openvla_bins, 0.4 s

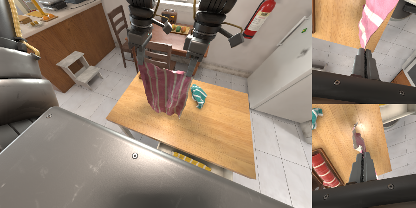R 127 -118 390, -6 63 78, -44 68 -58, 2. L -62 -179 434, -12 55 82, -27 78 -56, 2. Base. Camera 1521, 0 -54 -84

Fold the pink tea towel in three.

127 130 128 127 121 116 2 126 128 126 119 124 148 0 128 128 128
